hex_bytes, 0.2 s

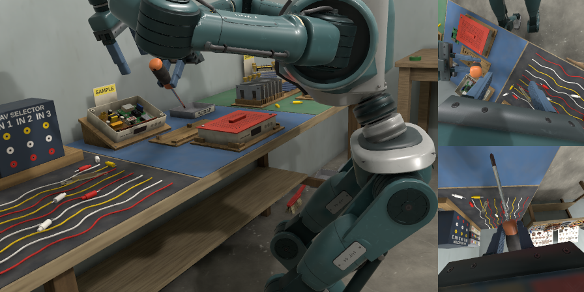R -149 175 1093, -30 72 -63, 92 3 -40, 27. L -194 93 938, 21 93 30, -37 36 -85, 76. Base. Camera 376, -3 31 95, 100 8 0

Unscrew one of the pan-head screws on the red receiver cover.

7D67D978297077698DD1971862C84891388894C5E6800800800
